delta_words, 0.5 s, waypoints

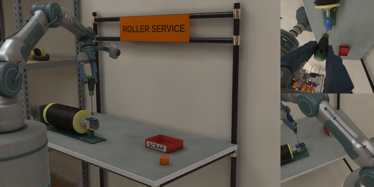R -237 270 1876, 17 91 -39, 91 1 42, 31. Base. Camera 573, 0 18 98, 100 2 0

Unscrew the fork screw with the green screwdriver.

R left 13 down 9 away 5 tipaway 0 close 31 B500500500
